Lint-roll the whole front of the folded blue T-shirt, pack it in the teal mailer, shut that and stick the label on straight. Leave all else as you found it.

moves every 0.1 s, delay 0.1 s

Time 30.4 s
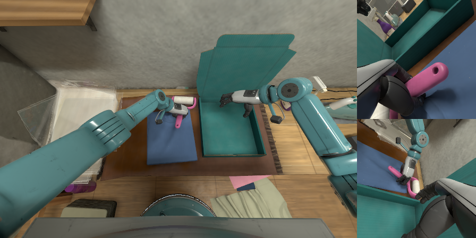C565 R560631322499600501413499550090t515494624i521599625m504599625e606590246 L504673333499600503401500486000t513459621i521452624m505451621e456583279 E500565

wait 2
Lt505477489i498518491m500501500
Lt499511500i500501500m500501500
Lt499516500i500501500m500500499
Lt499518501i500499500
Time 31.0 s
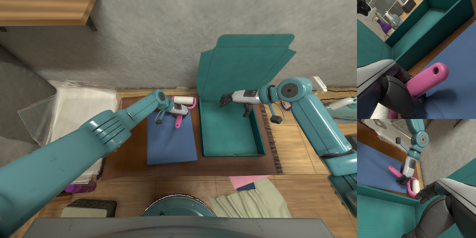C565 R560631322499600500413499550090t515494624i521599625m504599625e606590246 L504673333499600503401500486000t512464621i521453624m504451622e456583279 E500565

Lt499519501i500499500m500499500
Lt499507500m500500501
Lt500496500
Lt500491500
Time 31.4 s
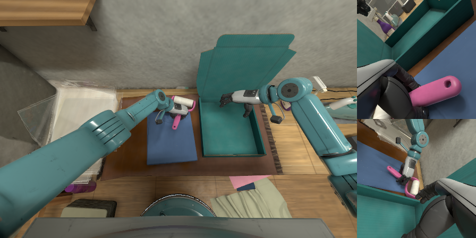C565 R560631322499600500413499550090t515494624i521599625m504599625e606590246 L504673333499600503401500486015t511482622i521453624m504451621e456583279 E500565

Lt501490500
Lt502486499
Lt503483498
Lt504481497
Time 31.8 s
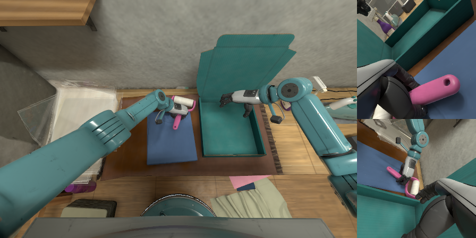C565 R560631322499600501413499550090t515494624i521599625m504599625e606590246 L504673333499600503401500486008t511474623i521451625m504450622e456583279 E500565

Lt504482495m500501499
hold
Lt503487495i500504499
hold
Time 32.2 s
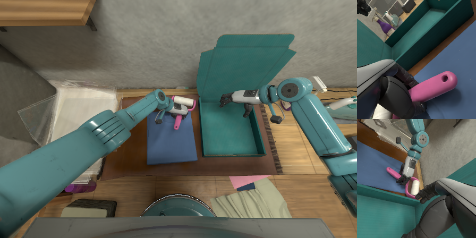C565 R560631322499600501413499550090t515494624i521599625m504599625e606590246 L504673333499600503401500486006t512469622i521448626m504449623e456583279 E500565

hold
hold
hold
hold
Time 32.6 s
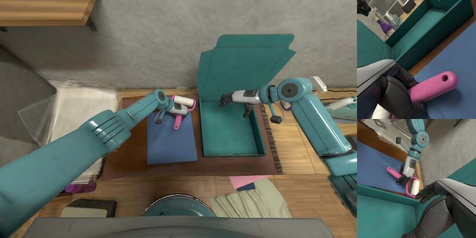C565 R560631322499600501413499550090t515494624i521599625m504599625e606590246 L504673333500600503401500486006t512470622i522448626m504449622e456583279 E500565

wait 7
L501496501
L501491501498500500500
L500488502
L501487502498500500500e487499503
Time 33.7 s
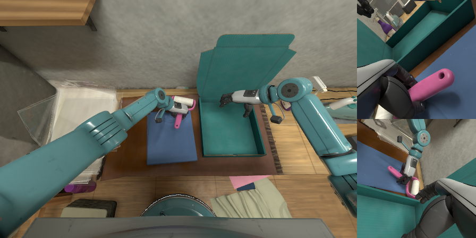C565 R560631322499600500413499550090t515494624i521599625m504599625e606590246 L504670333499600501401500486006t513468621i522446627m504449622e452584279 E500565

L500492500e491498503
hold
hold
L500500500500500499500
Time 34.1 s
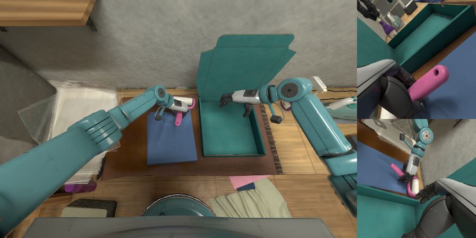C565 R560631323499600501413499550090t515494624i521599625m504599625e606590246 L504668333499600500401499486005t513467621i522446627m504449622e450584280 E500565

hold
hold
Lt498507502i499496500m501508493
Lt497510502i499497500m501513491
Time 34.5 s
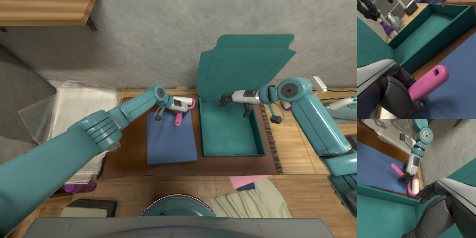C565 R560631322499600500413499550090t515494624i521599625m504599625e606590246 L504668333500600500401500486005t513467621i522446626m504449622e450584280 E500565

Li500498500
Lt499505501i500499500m500507495
Lt500500501m500505495
Lt501496500m500505494
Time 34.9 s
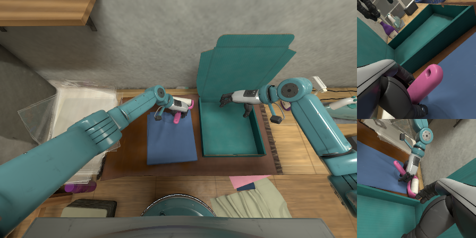C565 R560631322499600500413499550090t515494624i521599625m504599625e606590246 L504668333500600500401500486010t511477623i521444626m505462613e450584280 E500565

Lt502492500m500506495
Lt503489499m500506494
Lt502489498m500505494
Lm500506493
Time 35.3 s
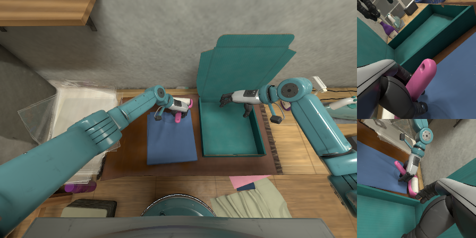C565 R560631323499600500413499550090t515494624i521599625m504599625e606590246 L504668333500600500401500486002t513472623i521444626m505465609e450584280 E500565

hold
hold
hold
Lt498503499i500506497m500504493
